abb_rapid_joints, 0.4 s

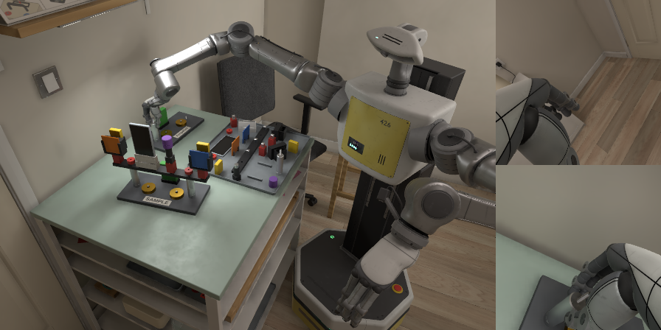R joints 98 94 -120 70 -101 60 -102, 552 -742 98, 0 0 -100, 22 -98 0, 17, tips 16 34 134, 26 67 135, 11 67 135, -11 46 60. L joints 66 86 -48 126 72 -76 60, 603 338 233, 0 0 -100, -100 0 0, 104, tips 9 10 133, 25 -112 135, 6 -113 135, -11 -113 131. Torso joints 625. Base. Camera 1037 517 872, -49 -63 -61, -79 61 0
T_ROB_R: MoveAbsJ [97.8,94.0,-120.3,69.9,-100.5,60.2,-101.7], vmax, fine, tool0;
T_ROB_R: g_MoveTo 17.1;
T_ROB_R: Set_thumb [15.8,33.7,134.1];
T_ROB_R: Set_index [26.4,67.2,135.0];
T_ROB_R: Set_middle [10.9,66.9,134.9];
T_ROB_R: Set_ring [-10.7,46.3,60.0];
T_ROB_L: MoveAbsJ [65.7,85.9,-48.2,126.3,72.4,-76.2,59.7], vmax, fine, tool0;
T_ROB_L: g_MoveTo 103.7;
T_ROB_L: Set_thumb [8.8,9.9,133.1];
T_ROB_L: Set_index [24.9,-112.4,134.9];
T_ROB_L: Set_middle [6.5,-112.6,135.3];
T_ROB_L: Set_ring [-11.3,-113.2,131.3];
Set_torso [624.7];
Set_base [0.0,0.0,0.0];

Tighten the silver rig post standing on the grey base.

T_ROB_R: MoveAbsJ [97.8,93.7,-120.2,69.7,-100.5,60.2,-101.0], vmax, fine, tool0;
T_ROB_R: Set_thumb [15.8,32.6,134.1];
T_ROB_R: Set_index [26.6,68.0,135.1];
T_ROB_R: Set_middle [10.6,67.1,134.9];
T_ROB_R: Set_ring [-10.7,46.1,60.2];
Set_base [0.1,-0.1,0.0];
